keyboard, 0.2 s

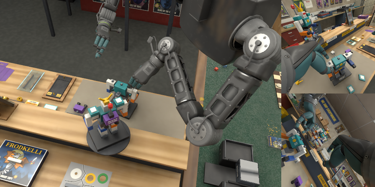R -149 729 861, -33 64 -70, 27 -64 -72, 24, tips 15 20 125, 15 73 125, 7 44 74, -10 40 66. L 10 780 746, -35 91 22, 56 1 83, 22, tips 14 -21 125, 15 -72 126, 6 -43 74, -10 -40 66. Base. Camera 979, 4 75 66, 100 -6 0

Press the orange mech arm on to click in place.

L> d6 w3 k7 e10 l3
